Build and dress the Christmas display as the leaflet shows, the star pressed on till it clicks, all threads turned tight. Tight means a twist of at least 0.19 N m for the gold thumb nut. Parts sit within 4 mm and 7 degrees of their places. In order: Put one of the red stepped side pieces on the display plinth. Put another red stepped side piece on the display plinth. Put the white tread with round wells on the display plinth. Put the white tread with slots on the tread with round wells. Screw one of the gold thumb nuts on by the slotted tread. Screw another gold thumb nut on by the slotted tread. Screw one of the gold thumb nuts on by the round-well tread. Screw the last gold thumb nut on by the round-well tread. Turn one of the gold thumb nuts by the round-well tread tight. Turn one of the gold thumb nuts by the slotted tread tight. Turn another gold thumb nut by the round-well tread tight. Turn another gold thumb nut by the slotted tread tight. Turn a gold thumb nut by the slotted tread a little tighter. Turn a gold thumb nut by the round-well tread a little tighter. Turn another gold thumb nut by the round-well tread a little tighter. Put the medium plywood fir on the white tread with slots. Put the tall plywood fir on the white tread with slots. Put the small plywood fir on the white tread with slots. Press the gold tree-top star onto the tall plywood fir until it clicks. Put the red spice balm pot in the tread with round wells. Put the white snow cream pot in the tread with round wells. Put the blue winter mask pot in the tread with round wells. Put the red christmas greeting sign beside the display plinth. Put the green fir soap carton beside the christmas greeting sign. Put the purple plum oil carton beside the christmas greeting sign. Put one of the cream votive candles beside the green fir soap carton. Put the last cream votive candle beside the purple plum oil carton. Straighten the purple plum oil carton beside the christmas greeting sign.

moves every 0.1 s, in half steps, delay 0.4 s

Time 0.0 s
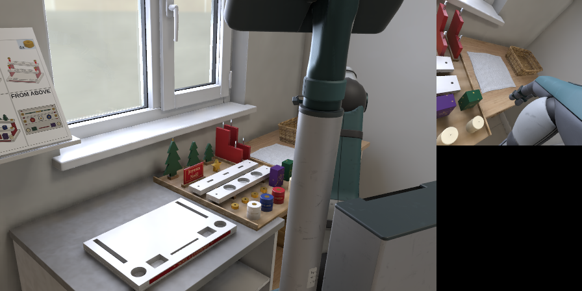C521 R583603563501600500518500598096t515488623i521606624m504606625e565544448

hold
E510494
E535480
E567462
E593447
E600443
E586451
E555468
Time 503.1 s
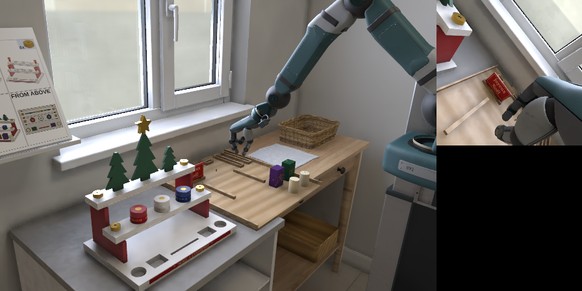C521 R525616562501600503418499558008t515530625i516563625m506544573e593493516

hold
hold
B504500500
B517500500
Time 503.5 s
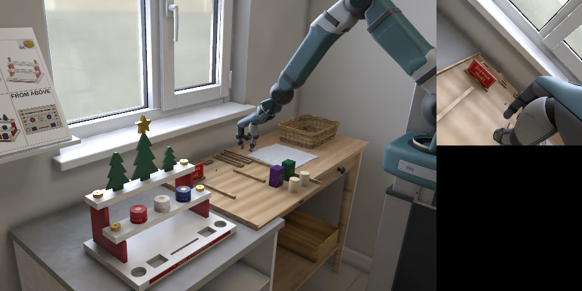C521 R529616567500600499424501565011t515529624i515565625m506544574e594493517

B532500500
B544500500
B549500499
B546500499
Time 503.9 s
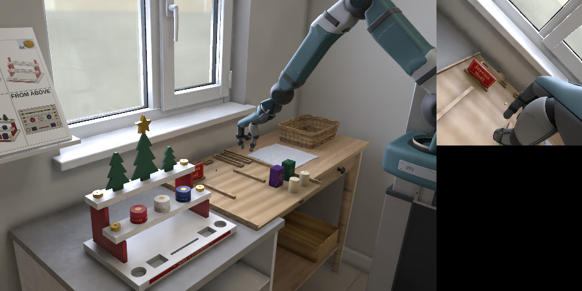C521 R529616567500600499424501565011t515529624i515565625m506544574e594493517

B535500500
B519500500
hold
hold
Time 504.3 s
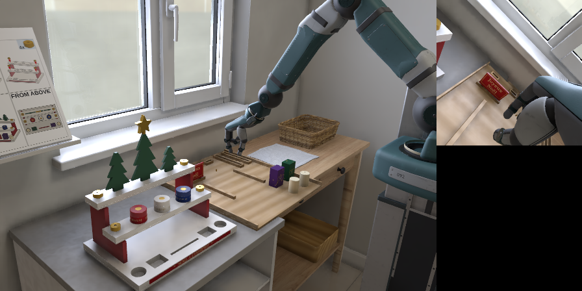C521 R516616555500600500424501565011t515529624i515565625m506544574e581493505

hold
hold
hold
hold
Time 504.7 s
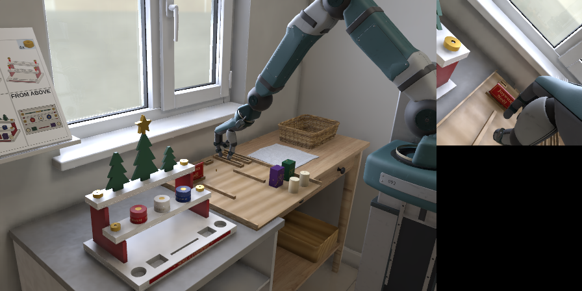C521 R509616548501600500424501565011t515529624i515565625m506544574e574493498

hold
hold
R466516531
R432534565
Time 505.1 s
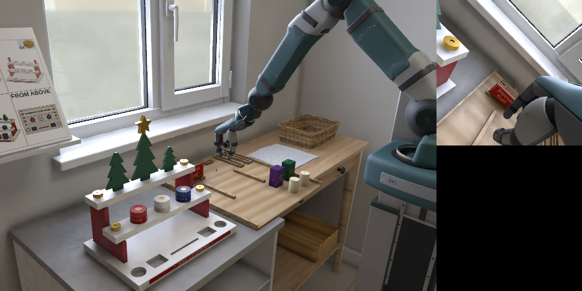C521 R509616548500600500424501565011t515529624i515565625m506544574e575493498

R418544579500502500500
R419542580
R422538577501502501500
R427536572
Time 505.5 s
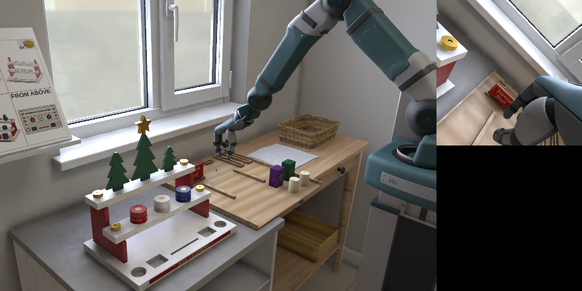C521 R505618553501600500424501565011t515529624i515565625m506544574e570500502

R454524545
hold
R500498500
hold
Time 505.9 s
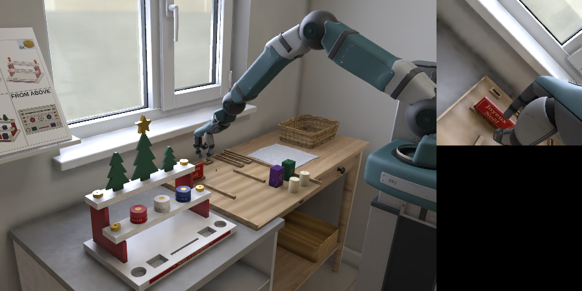C521 R489626568501600499424501566011t515529624i515565625m506544574e563515509

hold
hold
R494518506
R490538510
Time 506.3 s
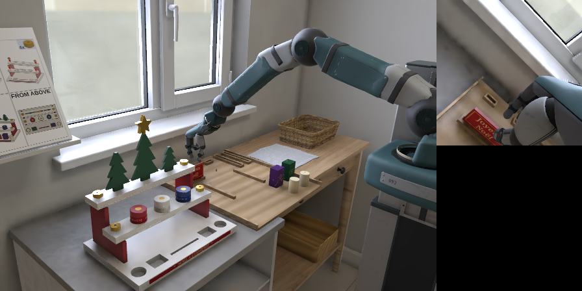C521 R483629574501600500425501566011t515529624i515565625m506544574e561523511

R491546508499500499500
R496542504
R501540501
R503538500
